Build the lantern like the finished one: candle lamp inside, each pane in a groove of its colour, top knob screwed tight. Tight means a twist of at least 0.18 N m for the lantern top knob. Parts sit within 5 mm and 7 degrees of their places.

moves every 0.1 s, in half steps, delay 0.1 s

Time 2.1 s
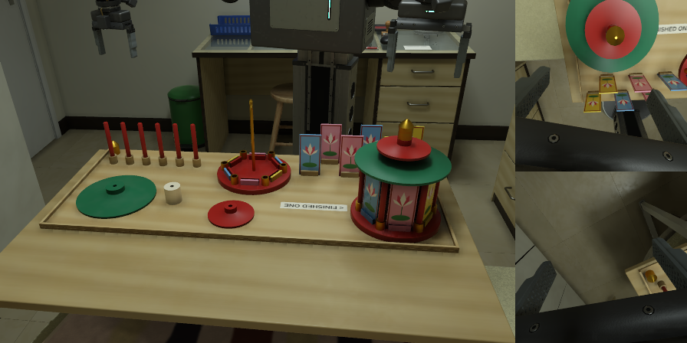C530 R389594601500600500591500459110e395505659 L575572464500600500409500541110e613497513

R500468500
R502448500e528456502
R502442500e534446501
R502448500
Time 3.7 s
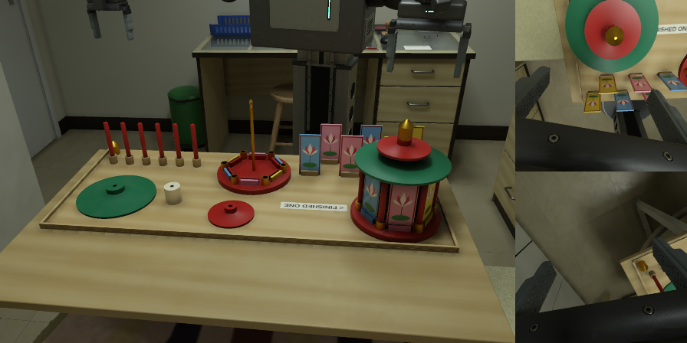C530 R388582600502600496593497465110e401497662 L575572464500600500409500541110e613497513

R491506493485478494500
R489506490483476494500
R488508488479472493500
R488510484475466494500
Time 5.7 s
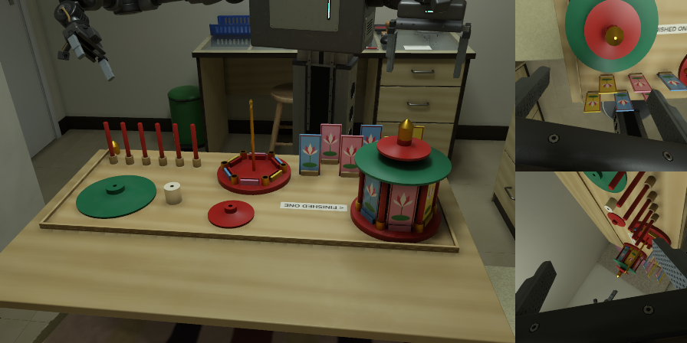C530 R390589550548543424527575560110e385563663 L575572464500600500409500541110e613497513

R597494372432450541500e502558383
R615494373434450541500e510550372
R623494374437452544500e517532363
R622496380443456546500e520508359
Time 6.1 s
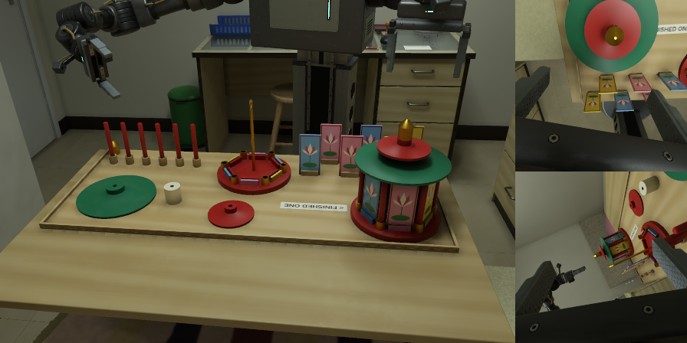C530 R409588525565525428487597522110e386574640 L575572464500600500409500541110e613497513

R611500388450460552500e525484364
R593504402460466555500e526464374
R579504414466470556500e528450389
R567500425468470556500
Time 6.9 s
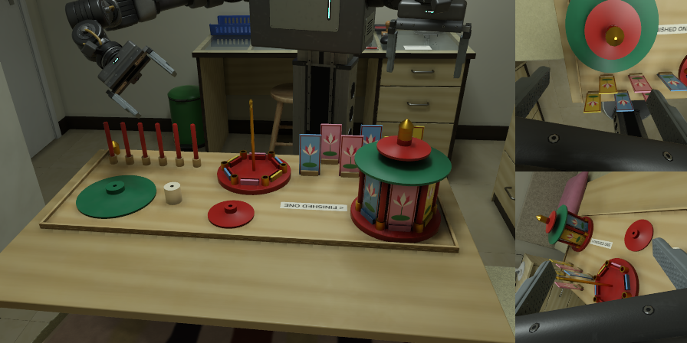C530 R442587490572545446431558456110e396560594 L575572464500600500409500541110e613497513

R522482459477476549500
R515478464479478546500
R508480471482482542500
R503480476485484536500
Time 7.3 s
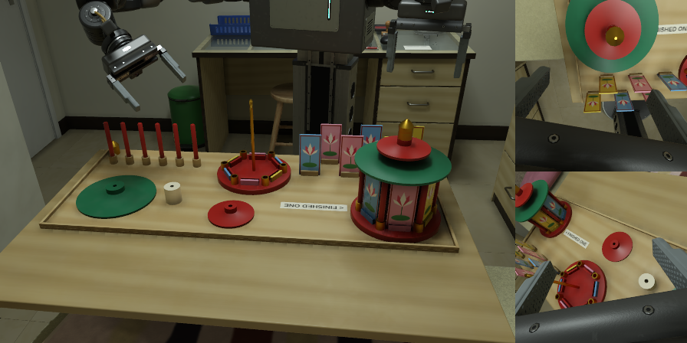C530 R446583481563559449426525438110e404547582 L575572464500600500409500541110e613497513

R501480480487486533500
R498482484490488525500
R500484488491492519500
R499490492494494513500
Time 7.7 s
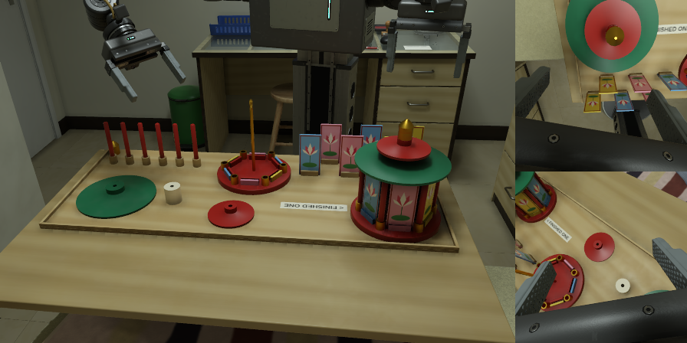C530 R446580478555567450429505429110e410537577 L575572464500600500409500541110e613497513

hold
R498498498
hold
hold
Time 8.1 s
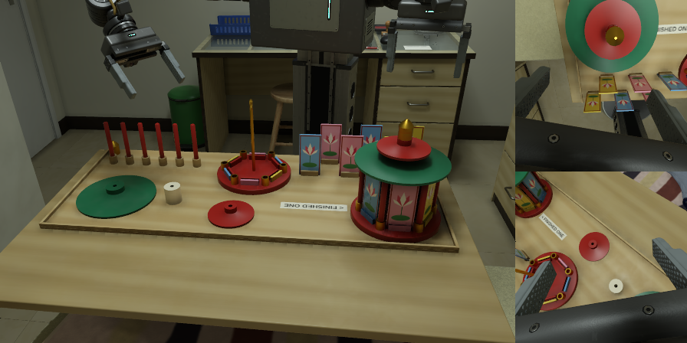C530 R446579477553568449431500428110e411535576 L575572464500600500409500541110e613497513

hold
R502518502500500500460
R500540502500500500460
R500572500500500500460
R500592500500500500460
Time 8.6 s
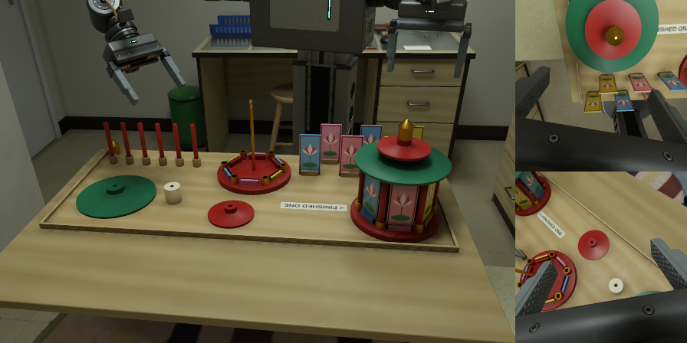C530 R446586477553568449431500428092e410539576 L575572464500600500409500541110e613497513

R500608500500500500466
R498610502
R500610502
R500608502
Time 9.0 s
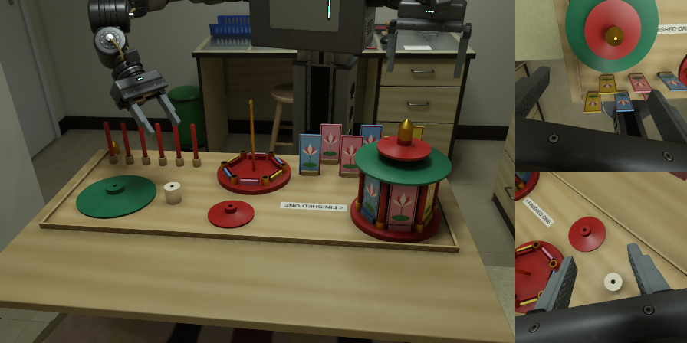C530 R446605477553568449431500428058e410549576 L575572464500600500409500541110e613497513

R502608500
R500604500
R500586500
R500558500
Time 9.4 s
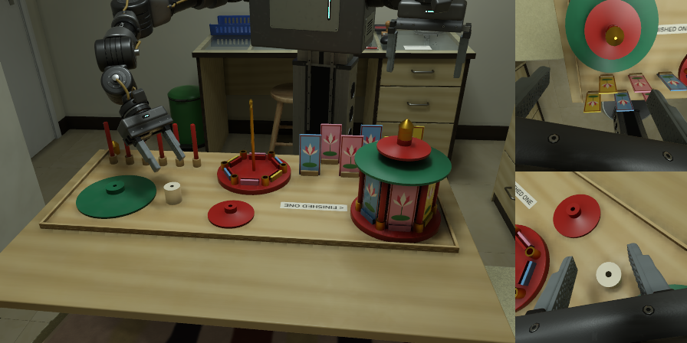C530 R446628477553568450431500428058e412564574 L575572464500600500409500541110e613497513

R500528500
hold
hold
hold
hold
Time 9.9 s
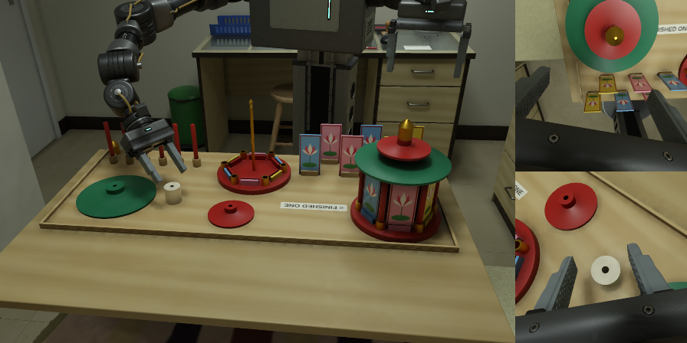C530 R446631477553568449431500428058e413566574 L575572464500600500409500541110e613497513

R500512500
R500528500
R502546500
R502554500
R500548500
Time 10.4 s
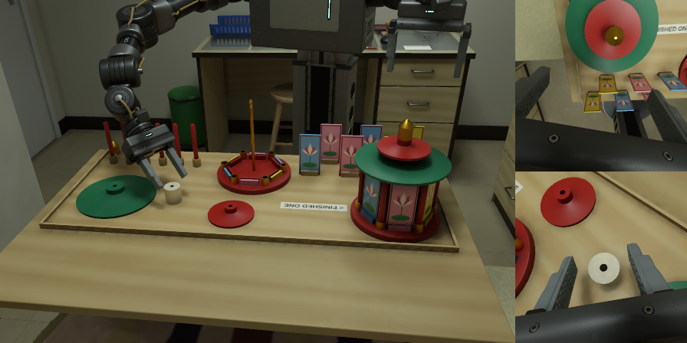C530 R446638477553568450431500428058e416570573 L575572464500600500409500541110e613497513

R500534500
R500516500
R500506500
hold
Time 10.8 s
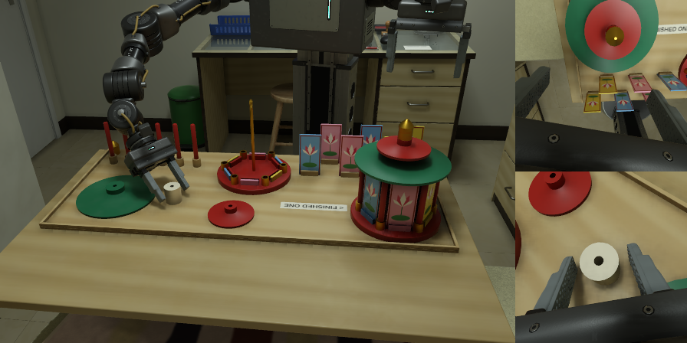C530 R446644477553568449431500428058e418573572 L575572464500600500409500541110e613497513

R500500500500500502460
R500500500500500502460
R500498500500500500460
R500498500500502500460
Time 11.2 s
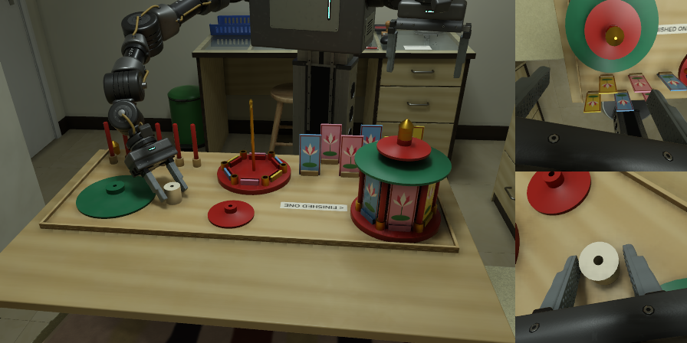C530 R446644476552568449431499428042e418573572 L575572464500600500409500541110e613497513

R500498500500500500490
R500500502500500500490
R500498502500500500490
R502482502
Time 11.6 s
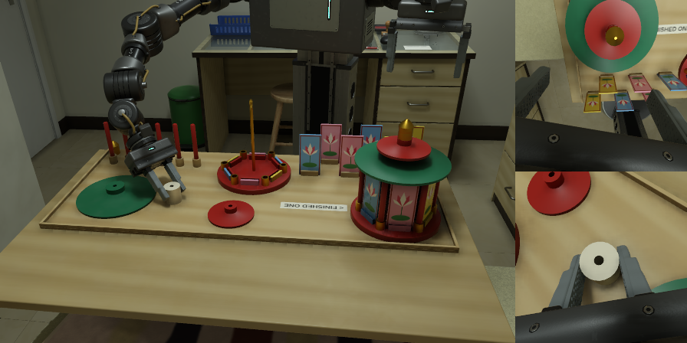C530 R446644477552568449430500428037e417573573 L575572464500600500409500541110e613497513

R506462503
R521438511
R537422521
R552416532
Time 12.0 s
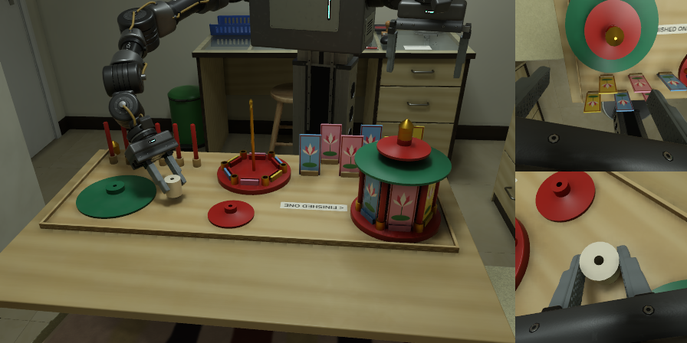C530 R448637477552568449430499428037e414570574 L575572464500600500409500541110e613497513

R560416535
R565418538
R565418538
R567418538
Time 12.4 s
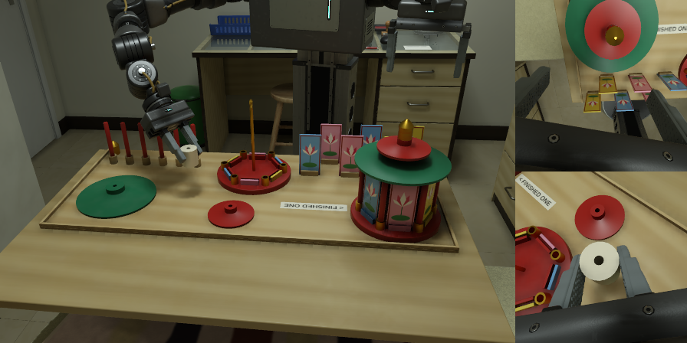C530 R459621484552569449430499428037e407562580 L575572464500600500409500541110e613497513

R567418538
R565418538
R565420538
R567420538500500498500
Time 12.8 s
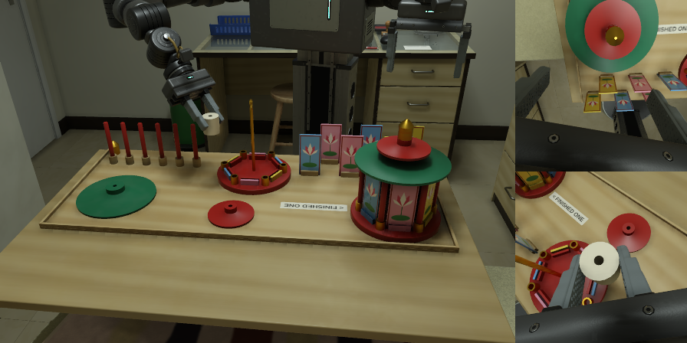C530 R474603492552568449430499428037e405553581 L575572464500600500409500541110e613497513

R569424538
R571444540
R567468540
R552496532
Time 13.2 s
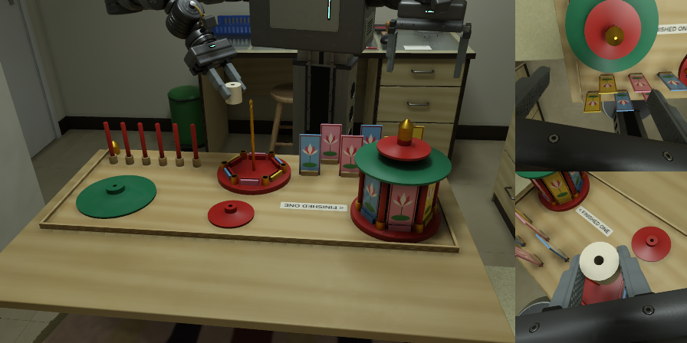C530 R485590499552568449430499429037e406547579 L575572464500600500409500541110e613497513

R534512519
R515516508
hold
hold
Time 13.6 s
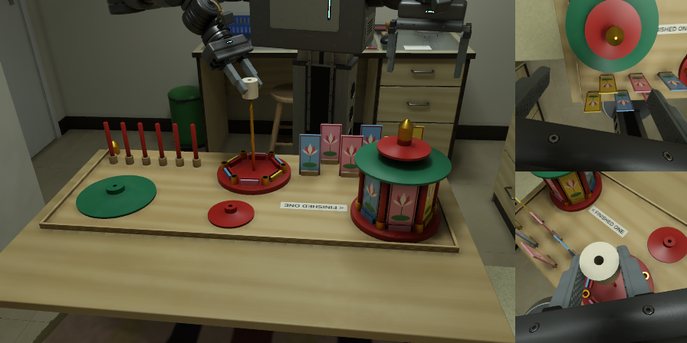C530 R493591503552568449430500428037e408547577 L575572464500600500409500541110e613497513

hold
hold
R498502500
R496504499502500500500
R498508500
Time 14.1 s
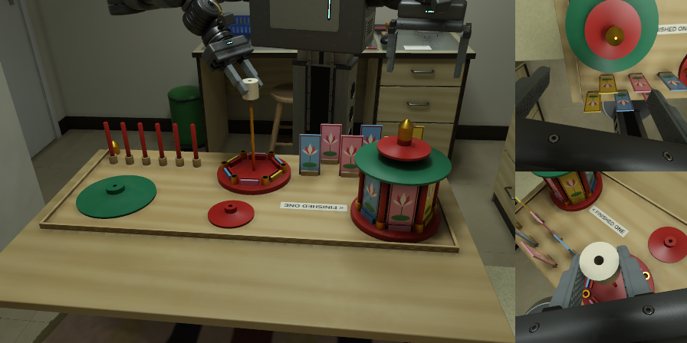C530 R493591503552568449430500428037e408548577 L575572464500600500409500541110e613497513

R500510500
R500512502498500498500
R500510502496500497500
R498510502496500497500
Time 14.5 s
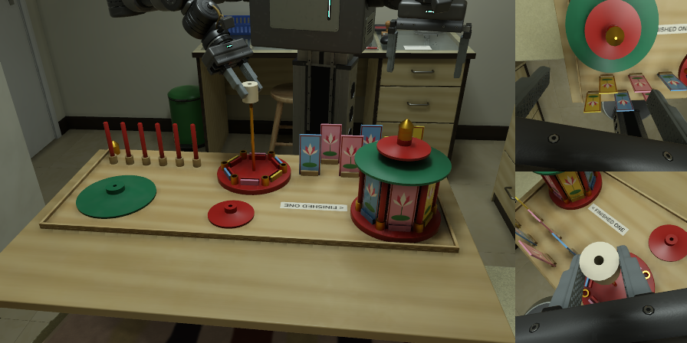C530 R493594503553568449430500428037e408550578 L575572464500600500409500541110e613497513

R498510502496500497500
R498512502
R498512502498500498500
R498512502
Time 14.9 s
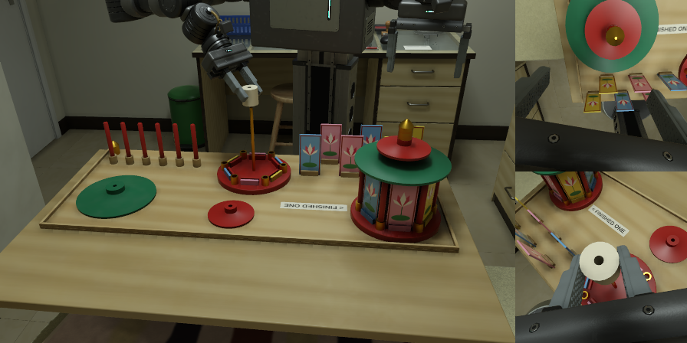C530 R493595504554566448430500428037e407552579 L575572464500600500409500541110e613497513

R498512502
R498512500
R498512500502500502500
hold
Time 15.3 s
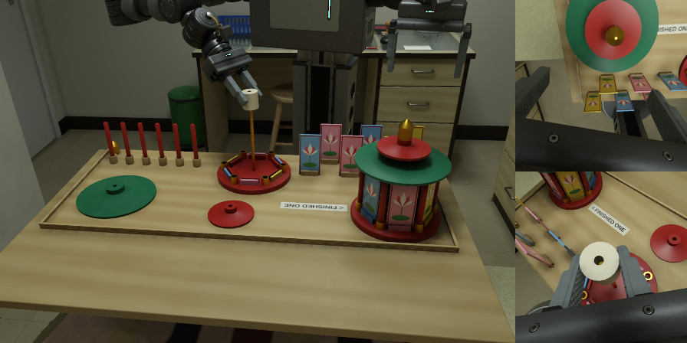C530 R493598504554566448430500428037e407554579 L575572464500600500409500541110e613497513

hold
hold
R500516500502500502500
R500532500503500505500
R500552500
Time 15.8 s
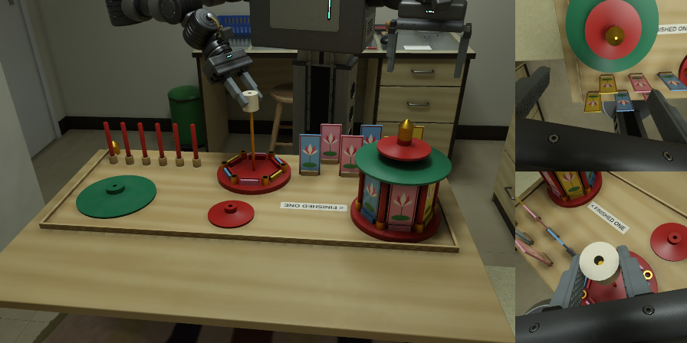C530 R493599504554567448431500428037e407555578 L575572464500600500409500541110e613497513

R500562500502500502500e504528499
R500570500e504542503
R500568500e503546505
R500570502e503548507
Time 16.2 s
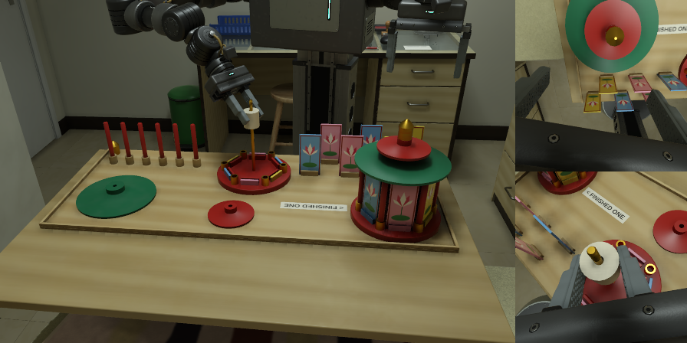C530 R493611503552569449431500428037e408560578 L575572464500600500409500541110e613497513

R500570500
R498570500
R500570502
R498570502
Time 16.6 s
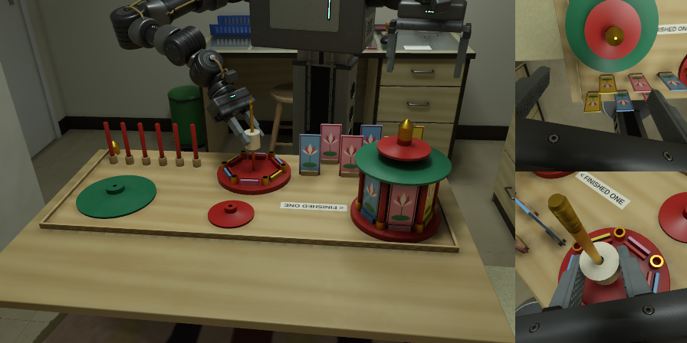C530 R493627503552569449431500428037e410572579 L575572464500600500409500541110e613497513

R500568500
R498554500
R500536502500500500515
R500516502
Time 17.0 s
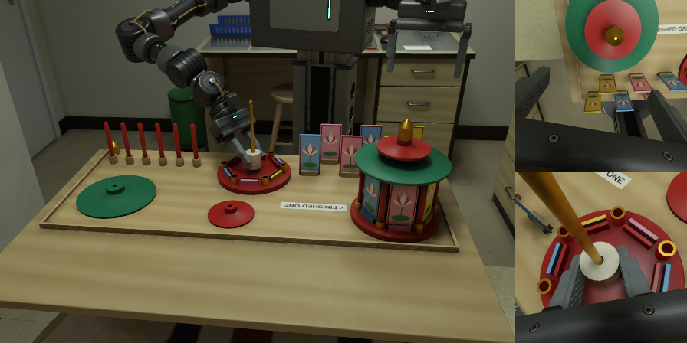C530 R493638503552569450431500428037e411579580 L575572464500600500409500541110e613497513

hold
R498500500
R498496500
R500480500
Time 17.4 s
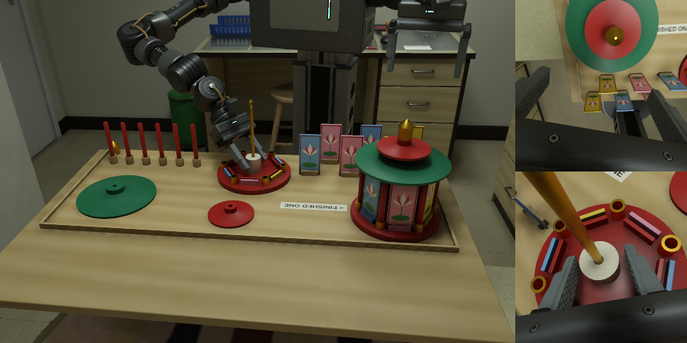C530 R493640504553568450431500428052e412580581 L575572464500600500409500541110e613497513

R500458500
R495432505502500502500
R486416512505500505472
R466424529512500512500
